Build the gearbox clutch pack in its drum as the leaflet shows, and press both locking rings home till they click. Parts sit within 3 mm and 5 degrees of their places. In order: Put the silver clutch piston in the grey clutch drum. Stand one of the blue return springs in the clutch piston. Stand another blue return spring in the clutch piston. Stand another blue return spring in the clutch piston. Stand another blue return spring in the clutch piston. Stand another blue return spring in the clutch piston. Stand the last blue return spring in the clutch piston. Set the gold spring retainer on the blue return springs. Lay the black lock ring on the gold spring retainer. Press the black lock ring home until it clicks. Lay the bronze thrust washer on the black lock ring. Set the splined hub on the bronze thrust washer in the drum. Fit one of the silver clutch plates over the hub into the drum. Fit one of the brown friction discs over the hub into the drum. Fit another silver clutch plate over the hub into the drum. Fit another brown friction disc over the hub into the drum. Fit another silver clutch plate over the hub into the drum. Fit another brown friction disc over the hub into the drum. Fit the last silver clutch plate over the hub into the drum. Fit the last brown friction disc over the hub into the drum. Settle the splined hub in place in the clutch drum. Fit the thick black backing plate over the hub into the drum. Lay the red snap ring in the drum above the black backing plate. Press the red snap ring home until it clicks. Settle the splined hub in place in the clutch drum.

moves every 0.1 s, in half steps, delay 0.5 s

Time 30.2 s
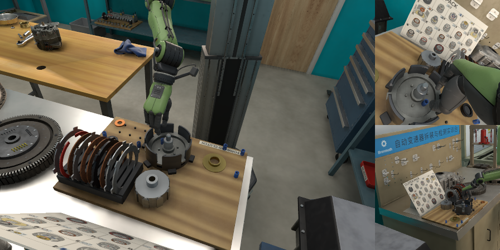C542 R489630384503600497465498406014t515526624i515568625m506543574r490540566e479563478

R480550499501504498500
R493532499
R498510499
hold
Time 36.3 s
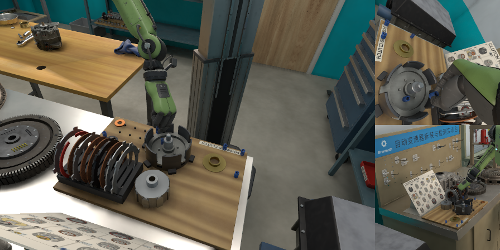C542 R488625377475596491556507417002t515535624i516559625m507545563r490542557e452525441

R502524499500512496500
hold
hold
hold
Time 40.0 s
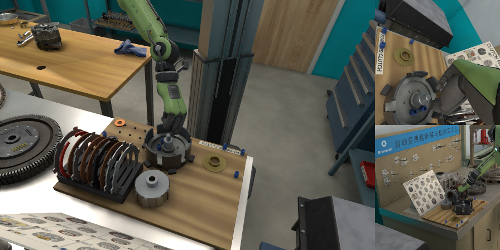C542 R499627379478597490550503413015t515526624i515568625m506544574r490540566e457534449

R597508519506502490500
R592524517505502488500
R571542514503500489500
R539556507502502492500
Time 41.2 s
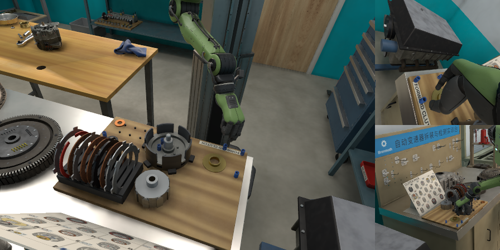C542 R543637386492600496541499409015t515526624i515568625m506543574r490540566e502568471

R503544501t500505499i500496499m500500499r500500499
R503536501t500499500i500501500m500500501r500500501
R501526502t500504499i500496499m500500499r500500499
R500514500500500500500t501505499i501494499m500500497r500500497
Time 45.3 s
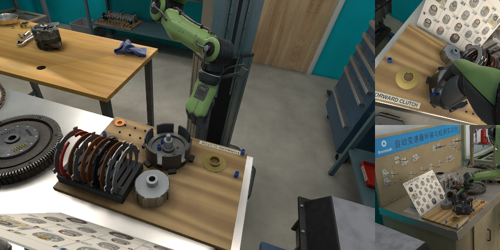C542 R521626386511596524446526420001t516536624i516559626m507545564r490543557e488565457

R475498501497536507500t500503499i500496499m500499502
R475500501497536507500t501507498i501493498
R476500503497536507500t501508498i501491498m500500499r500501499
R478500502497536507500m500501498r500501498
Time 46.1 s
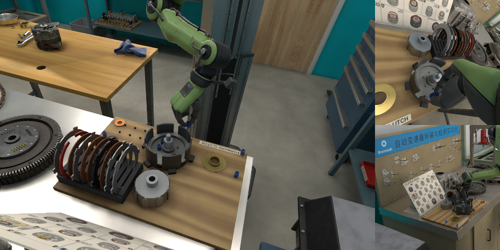C542 R510626386516598515411520460001t515535624i516560625m507544567r490541559e486564452

R478506502496536509500t500504499i500496499m500500502r500499502
R481512500499534510500i500497499m499499503r500499503
R484524500503534510500t501506498i501494498
R488536500508534509500i501493498
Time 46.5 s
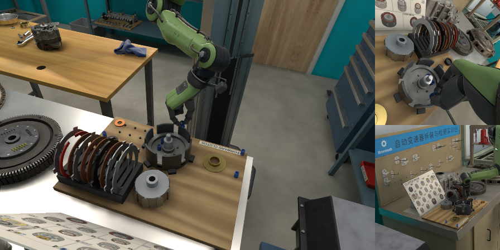C542 R504626386513599507402514488001t516535624i516559626m507545564r490543557e486565450

R493544497511530507500
R496542498512522505500t500508498i501491498m500501499r500500499
R499526498508512502500i501491497m500501498r500500498
R500508500m500501497r500501497
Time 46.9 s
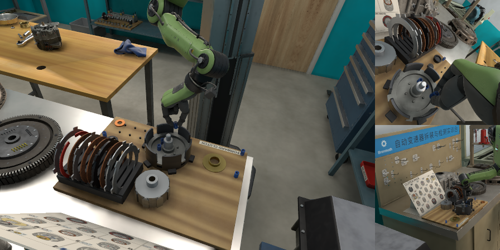C542 R500628386508600502401508510002t515535624i515560626m507544566r490542558e487566447

Rt500507498i501493497
R499500503t501506498i501495498m501500500r499500500
R498502501t501507498i501494498m500500501r500499501
R499514498500502500500t501509498i501492498
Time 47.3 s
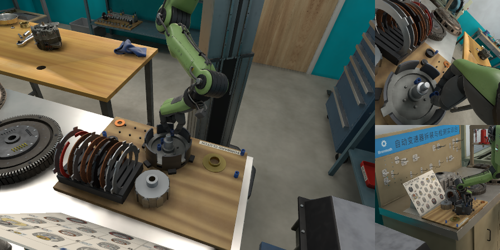C542 R498637386503600509406500533001t515535624i516559626m506544566r490542559e496570440

R499524498500506500500m500500499
R500524500500506500500r500501499
R500520500500504500500t500507498
R500516500500504500500t500505498i501493498
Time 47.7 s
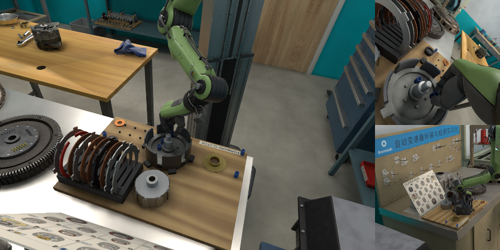C542 R498638386503600509406500533002t515535624i516559625m506545564r490543556e496570440

R500514500500504500500t500504499i501495499m500500502r500499501
Rt500503499i500496499m500499503r500499503
Ri500497499m500499504
Rt500503499m500499504r500499503
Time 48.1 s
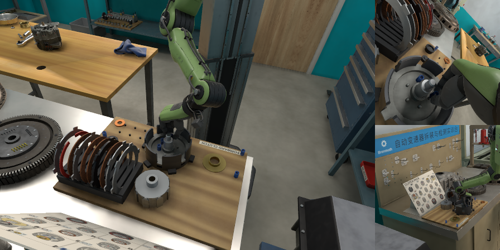C542 R498642386504600509407500536001t515536624i516560626m507545564r490542557e498571439

Rr500499503
Rt500502500i500498500
Rt500501500i500499500m500500499r500500499
Rt500499500i500501500m500500498r500501498
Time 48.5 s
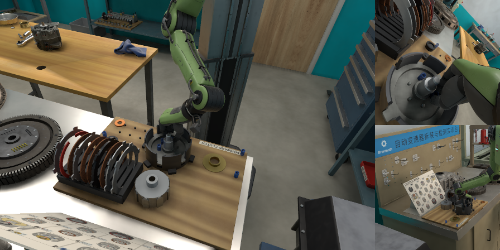C542 R498645386504600509408500539002t515535625i516560626m507544565r490542558e499571438

Rt500498500i500502500
Rt500497500i499504500
Rt500496500i499505500
Rt500493500i499506500m500500502r500499503
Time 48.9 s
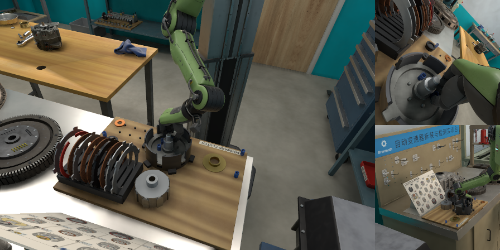C542 R498645386504600509408500539002t515535625i515560626m507543569r490541562e499571438

Rr500499504
Rr500499505
Ri500501499m499500502
Rm499500502
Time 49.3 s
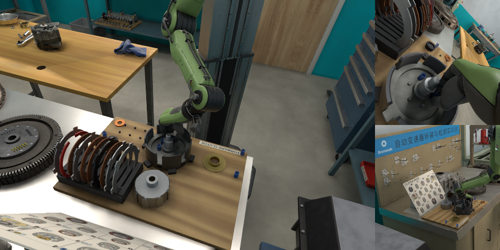C542 R498644386504600509408500538005t515533625i515562626m507543567r490542560e499571438

Rm500500502r500500501
R500498500m500500502
R502482499498496501500m500500502
R502462499497490499500m500500502
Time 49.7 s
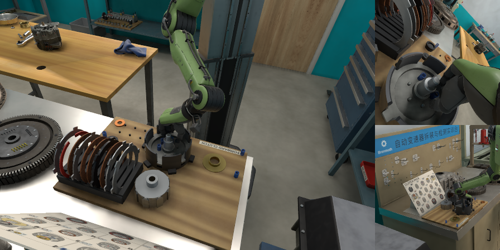C542 R498645386504600509408500538014t515526625i515568626m507543569r490541563e499571438

R500440500490482499500m500500502
R497430502486476499500
R484436505486470499500
R469452507489466502500
R456474508498464504500
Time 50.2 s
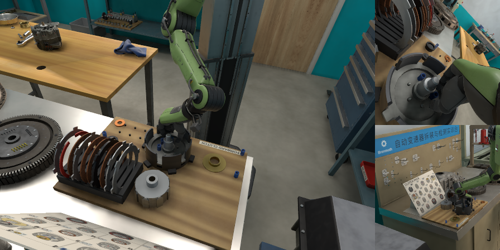C542 R498642386504600508407500537015t515526625i515568625m506543572r490541566e497571440

R444490508504464507500
R439498506508464509500
R439500506508464509500
R441500507508466509500
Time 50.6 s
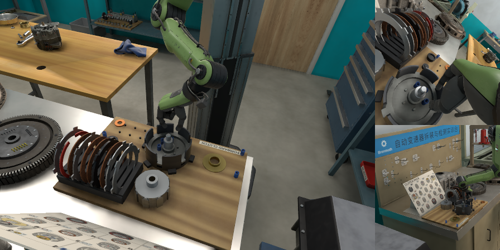C542 R496629386503600500402503518015t515526625i515568625m506543574r490541566e485564447

R444498508510466508500
R446498507511464510500
R448498506511464507500
R450500506511466507500
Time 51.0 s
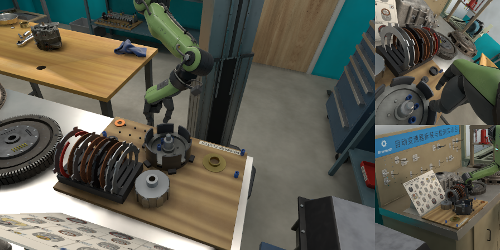C542 R484626388498600503400498491015t515526625i515568625m506543574r490541566e473555450

R452500505511466507500
R452498505513466506500
R455498506513466506500
R456500505515466505500
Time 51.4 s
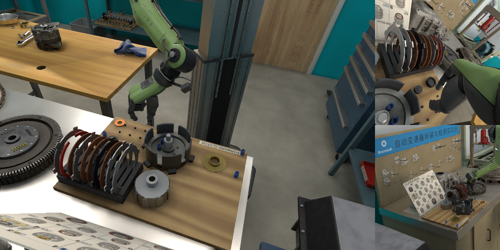C542 R471626390490599509406493465015t515526625i515568625m506543574r490541566e463544450

R456500505515466505500
R456498505515466505500
R458498504516466504500
R455504506516466504500
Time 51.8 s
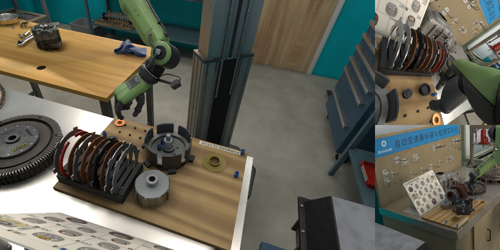C542 R462626391483598513417493445015t515526625i515568625m506543574r490541566e458537449

R450510506515472502500
R452526505505494501500
R460544503496518500500
R476548503492528498500
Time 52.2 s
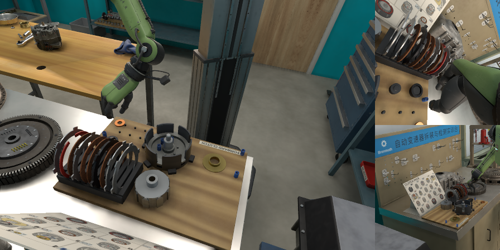C542 R452626392475595518434497425015t515526625i515568625m506543574r490541566e453526445

R491538501492526498500
R499520498495516499500
hold
hold
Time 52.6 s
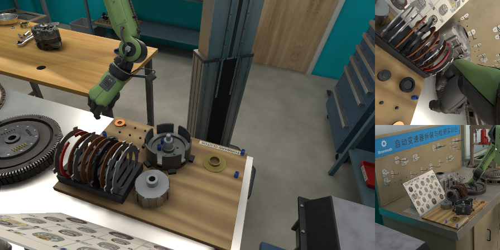C542 R442629393470593523447504415015t515526625i515568625m506543574r490541566e451522443

hold
hold
R500500500
R500510500500504500500t500504499i500499500
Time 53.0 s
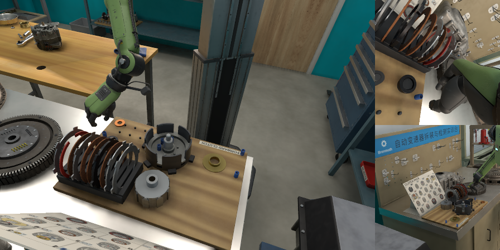C542 R439637394475594522434500425015t515526625i515568625m506543574r490541566e456534448

R502526499500512500500t501508498i501494499m500500499r500500499
R503538498500520500500t500503499i500499500m500501500r500500501
R505544497500522500500t501504499i501496499m500500499r500500499
R504542495501520502500t500496501i500501501m500500501r500500501
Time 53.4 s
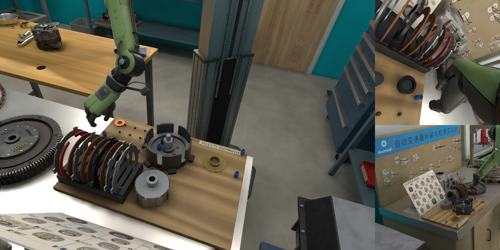C542 R439637394475594522434500425015t515526625i515568625m506543574r490541566e456534448

R502534496501518502500
R502520499500512500500
R500508500
hold
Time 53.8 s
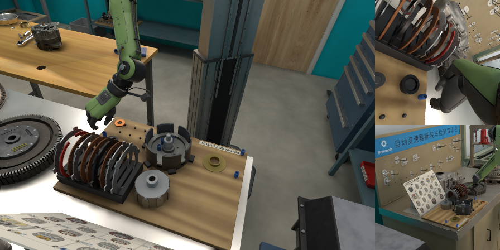C542 R439642394477594524428500431008t515531623i515565625m507543573r490541565e461541449

hold
hold
hold
Rt500504500i500495500
